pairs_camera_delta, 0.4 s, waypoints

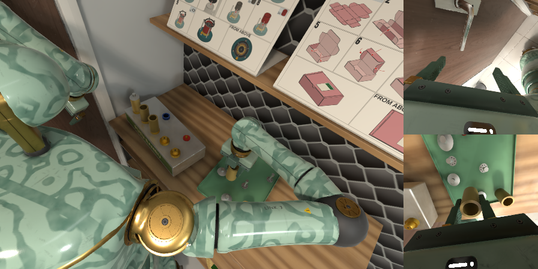R 113 127 746, -7 65 76, 77 52 -37, 38. L -456 -90 672, -68 27 68, 55 81 23, 110. Base. Camera 772, 8 -64 -76

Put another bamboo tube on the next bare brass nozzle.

R: position x=-134 y=-96 z=+11 rotation rx=+0.0 ry=+1.8 rz=+2.2 grip=-10 | L: position x=+0 y=+0 z=+0 | base forward=+0 left=+0 turn_left=+0.0
